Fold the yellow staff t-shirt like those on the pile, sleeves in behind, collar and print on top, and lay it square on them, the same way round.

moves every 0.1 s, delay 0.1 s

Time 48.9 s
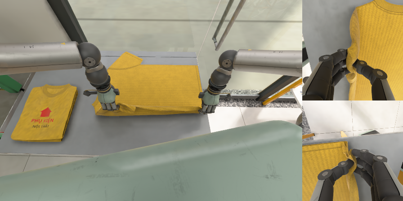C562 R574673328500598479500479402002t500494642i523507645m500514648r477506645e623562307 L452654327500600495500505600001t500506642i523495644m500487647r477494644e393552300 E489562

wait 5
L499500501
R499499500499500500500 L499500503
R499500501 L500501506499500500500
R499500502499500500500 L500501509
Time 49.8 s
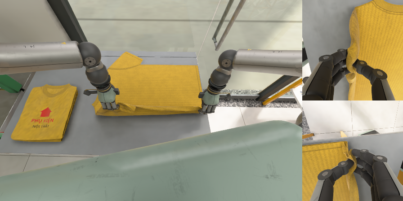C562 R573673329500598478500478402002t500494642i523507645m500514648r477506645e623562308 L452654329500600494500506600001t500506642i523495644m500487647r477494644e394552301 E489562

R500500503498500500500 L499502512499500500500
R500499504497500500500 L499503514499500500500e511498507
R499499504497500500500 L499505516498500500500
R499500504497500500500 L499505519
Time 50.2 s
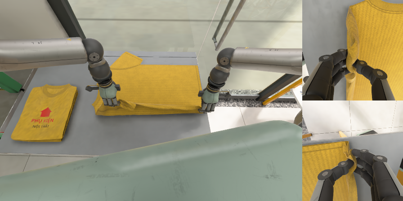C562 R574673330500597475500475403002t500494642i523507645m500514648r477506645e621563309 L452656334500600492500508600001t500506642i523495644m500487647r477494644e397552303 E489562

R499501504496500500500 L499507519498500500500
R499501505496500500500 L499509519498500500500
R499502505496500500500 L499512518498500500500
R500503504496500500500 L499514517497500500500
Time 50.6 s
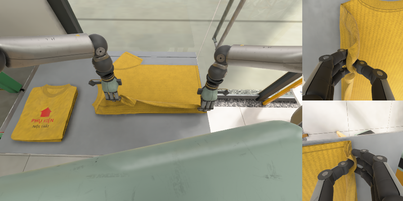C562 R573674333500595468500468405002t500494642i523506645m500514648r477506645e617564313 L452661344500599488500512599001t500506642i523495644m500487647r477494644e405555307 E489562

R500503503496500500500 L499515516497500500500
R499503502496500500500e488501510 L499516515497500500500
R499504502496500500500e486500512 L500516512498500500500
R499504503497500500500e487500511 L499515510498500500500
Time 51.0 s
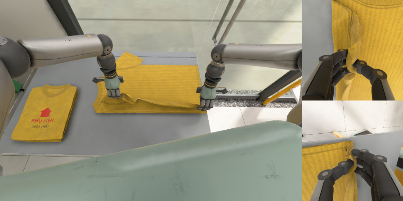C562 R573676334500593462500462407002t500494642i523506645m500514648r477506645e612565317 L452668351500599483500517599001t500506642i523495644m500487647r477494644e415560310 E489562

R499504502497500500500e488501509 L499514508498500500500
R499503500497500500500e488501509 L499512506498500500500
R500503500498500500500 L499511504
R500503501498500500500 L499510503499500501500
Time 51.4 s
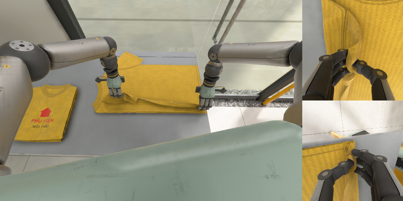C562 R574678335500591458500458409002t500494642i523506645m500514648r477506645e608565320 L452674354500598480500520598001t500506642i523495644m500487647r477494644e424565311 E489562

R499502500 L499508502
R499501500499500500500 L499506501499500500500
R499501499 L499503500t500493497
L499502499
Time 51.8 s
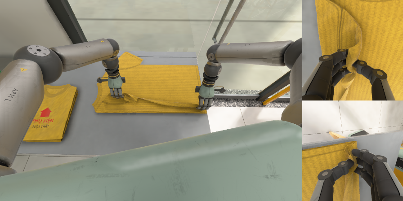C562 R573679336499590457500457410002t500494642i523506645m500514648r477506645e606566321 L452677355500597478500522597001t500506642i523495644m500487647r477494644e429568312 E489562

hold
Li500501500r500501500
Lt500493497
hold
Lt500492497r500501500
Li500501500
Lm500510497r500502500
Lt500492496i500502499
L499499497
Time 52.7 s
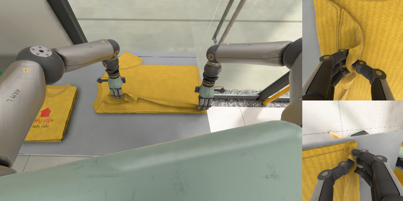C562 R573679336500590457500457410002t500494642i523506645m500514648r477506645e606566321 L452677355500598478500522598001t500505643i523496645m500487647r477495645e429568312 E489562

Lm500511496
Li500501500
hold
R500500498 L499500498
R500501498 L499501497
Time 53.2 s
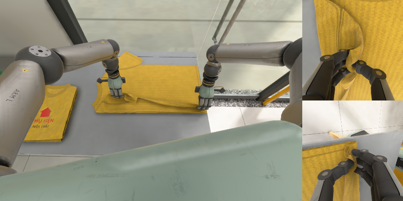C562 R573679336499590457500457410002t500494642i523506645m500514648r477506645e606566321 L452677355500598478500522598001t500505643i523497644m500487647r477496645e429568312 E489562

R500501497 L500503496r500502499
R499502496 L500505495
R499502496 L499506495
R499502496 L499505495
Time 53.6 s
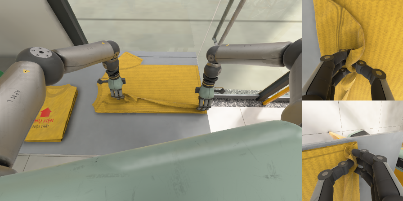C562 R573681335500590456500456410002t500494642i523506645m500514648r477506645e606567321 L452679354500597478500522597001t500505643i523498644m500487647r477497644e428569311 E489562

hold
hold
L499499498
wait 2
R500498499501500499500t500505498i500498499r500498499 Lt500493497i500499500m500510497r500499500
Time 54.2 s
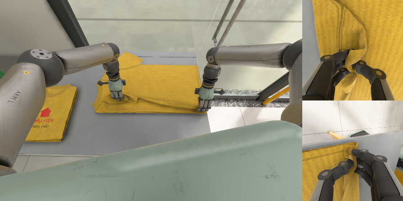C562 R573681334499590457500457410002t500494642i523506645m500514648r477506645e607567321 L452680353500598478500522598001t500505643i523498644m500487647r477497644e428570311 E489562

R500498499503500499500t500500501i500501500m500493497r500501500 L499499499501500500500t500498499i500497501m500508498r500497501
R499498499504500500500t500492502i500507501m500499498r500507501 Lt500507501i500491502m500502499r500492502
R499498499504500500500t500493503i500505502m500498499r500505501 L499498498502500500500t500506502i500493502m500503499r500494502
R500498499503500500500t500489502i500508501m500503499r500507501 L499498499t500510502i500492502m500500499r500493502
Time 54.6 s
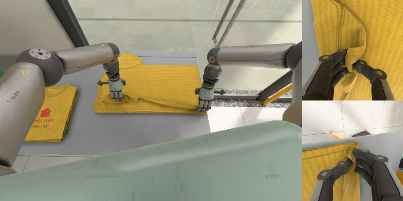C562 R573681334500592461500461408005t500489644i523511646m500512646r477511646e609566319 L452680354500598479500521598004t500509644i523491646m500488647r477491646e426569311 E489562

R499498499503500500500t500494502i500503501m500501500r500503501 L499498499501500500500t500507501i500497501m500501499r500497501
R499498499504500500500t500494500i500505500m500504500r500505500 L500499499501500500500t500507500i500495500m500497499r500495500
R499497499504500500500t500498500i500501500m500502500r500502500 L500499499502500500500t500501500i500499500m500499500r500499500
R499497499504500500500t500496500i500504500m500505500r500505500 L500498499t500503500i500496500m500495500r500496500
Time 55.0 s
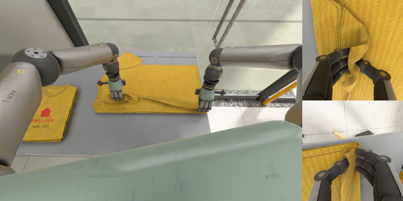C562 R573680334500594466500466406015t500483645i523516647m500515646r477515647e612565317 L452680354500598481500519598012t500516645i523487646m500487646r477487646e425569311 E489562

R500498500504500500500t500499500i500501500m500502500r500502500 L499498500502500499500t500501500m500497500
R500498504505500500500t500496500i500504500m500504500r500504500 L499498504503500499500t500505500i500494500m500494500r500494500
R499498509505500500500t500498500i500501500m500501500r500501500 L499498509503500500500t500501500i500498500m500499500r500498500
R499498510505500500500t500495500i500505500m500504500r500504500 L499498512503500500500t500504500i500496500m500496500r500496500
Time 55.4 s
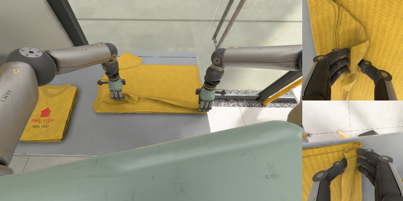C562 R573680337500596472500472404021t500480645i523519647m500519646r477519647e614564316 L452680357500599485500515599019t500519645i523482646m500482646r477482646e424568311 E489562

R500498511506500500500t500498500i500501500m500501500r500501500 L499498513504500500500t500502500i500499500m500499500r500499500
R500498510506500500500t500496500i500504500m500504500r500504500 L499498512504500500500t500505500i500495500m500495500r500495500
R500497510506500500500t500499500i500501500m500501500r500502500 L500497512504500500500t500502500i500499500m500499500r500499500
R499497510506500500500t500496500i500505500m500505500r500505500 L500497511503500500500t500504500i500496500m500496500r500496500
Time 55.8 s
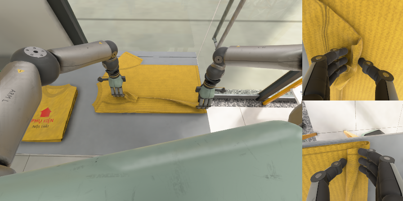C562 R574680342500598481500481402027t500477645i523522647m500522646r477522647e615563314 L452679363500600490500510600025t500522645i523479647m500479646r477479647e427568311 E489562

R499497511506500500500t500499500i500501500m500501500r500501500 L499497512503500500500t500502500i500499500m500499500r500499500
R499496512506500500500t500496500i500504500m500504500r500504500 L499496513504500500500t500505500i500495500m500495500r500496500
R499493514506500500500t500498500i500501500m500501500r500501500 L499493514504500500500t500501500i500499500m500499500r500499500
R500491514507500500500t500495500i500504500m500504500r500504500 L499491515503500500500t500504500i500496500m500496500r500496500
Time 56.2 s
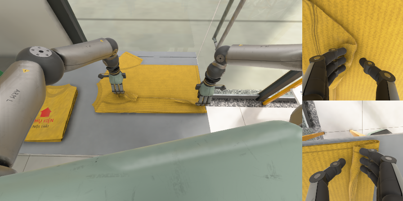C562 R573678348500599489500489401033t500474645i523525647m500525647r477525647e616562314 L452677369500600495500505600032t500526645i523476647m500476646r477476647e429568312 E489562

R500491514507500499500t500499500i500501500m500501500r500501500 L499491515503500500500t500501500i500499500m500499500r500498500
R500492514506500499500t500496500i500504500m500504500r500504500 L500492514504500500500t500505500i500496500m500496500r500495500
R499491515506500500500t500494500i500507500m500506500r500506500 L500491514t500507500i500493500m500493500r500493500
R499487512t500491500i500509500m500509500r500509500 L499488510502500500500t500510500i500490500m500490500r500490500
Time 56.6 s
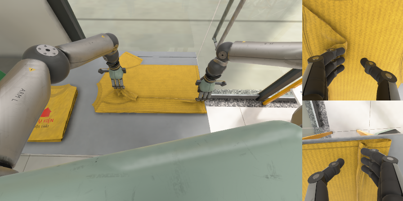C562 R573675355500600499500499400041t500470645i523529647m500529647r477529647e617561313 L452674377500600499500501600040t500530645i523472647m500472646r477472647e435567313 E489562

R499483509 L500484505t500511500i500489500m500489500r500489500
R499481508e497491504 L498482503
R499481507e498490503 L498481503
R499481508e497492504 L499482503
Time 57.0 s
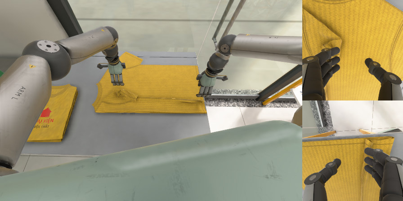C562 R573668360500600500500500400054t500463645i523535647m500535647r477535647e617558313 L452668380500600500500500600060t500539645i523462647m500462646r477462647e435564313 E489562

R500483507 L499483503
R500489504 L499489501
R499495501
hold
